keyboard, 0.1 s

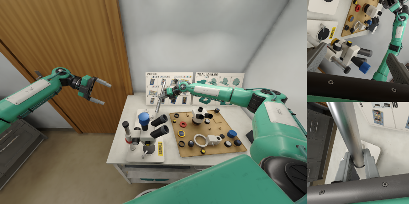R 62 520 614, -73 64 25, 68 60 43, 21. L -269 359 449, 86 50 -3, 49 -83 25, 110. Base. Camera 685, 0 68 73, 100 0 0

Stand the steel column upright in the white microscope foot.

R> a9 r4 s1 i3 q2 x21
